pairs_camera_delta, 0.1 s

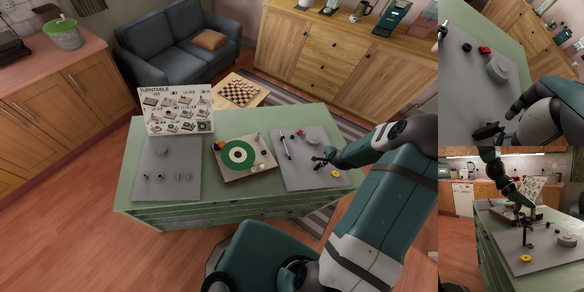R 512 76 896, 8 56 82, 45 -76 47, 13, tips 15 27 125, 15 66 126, 7 43 74. Base. Head 32 58. Camera 903, 0 -53 -85

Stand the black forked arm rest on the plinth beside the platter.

position x=+1 y=+4 z=+9 rotation rx=-0.1 ry=+0.2 rz=+0.0 grip=-2 thumb thumb_x=+0 thumb_y=+2 thumb_z=+0 index index_x=+0 index_y=+0 index_z=+0 middle middle_x=+0 middle_y=+0 middle_z=+0 | head pan=+0.2 tilt=+0.0
